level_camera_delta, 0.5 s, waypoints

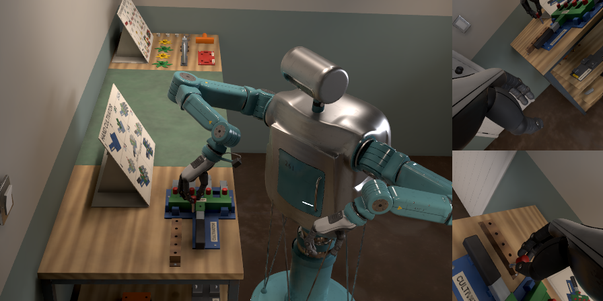R -53 1002 1418, -1 100 -1, -92 -1 -39, 9, tips 15 32 124, 24 55 125, 6 58 125. L 312 995 1186, 0 100 0, 100 0 -4, 37, tips 15 -21 125, 23 -73 126, 6 -72 125. Base. Camera 1137, 2 50 86, 100 -5 0

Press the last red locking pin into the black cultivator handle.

R524525573501500499491t502517494i498491496m499490495 L500500500500500500501i500500500m499500500 B500500500
